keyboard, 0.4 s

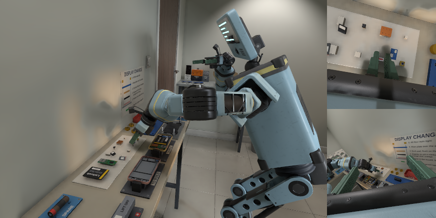R 220 91 1217, -88 7 -46, -45 11 88, 110. L -126 432 863, -51 85 13, 25 0 97, 13. Base. Camera 459, 1 30 95, 100 -4 0

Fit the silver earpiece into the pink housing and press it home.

L> d7 r36 s41 q12 x3
